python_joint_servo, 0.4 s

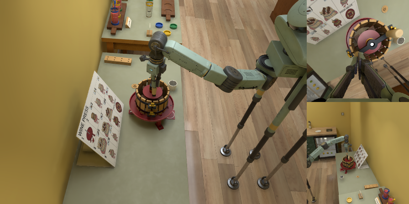R joints -41 113 80 53 77 111 15, 825 135 310, -1 0 -100, -51 -86 1, 1. Torso joints 617. Base. Camera 872 1036 1180, -4 -67 -74, -100 -2 6
arm.servo_j([-0.723, 1.967, 1.403, 0.919, 1.337, 1.943, 0.263])
arm.gripper.move(0.001)
torso.move(0.617)
base.move(0.000, 0.000, 0.000)

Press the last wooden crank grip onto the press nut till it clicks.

arm.servo_j([-0.732, 1.963, 1.401, 0.934, 1.335, 1.939, 0.258])
arm.gripper.move(0.000)
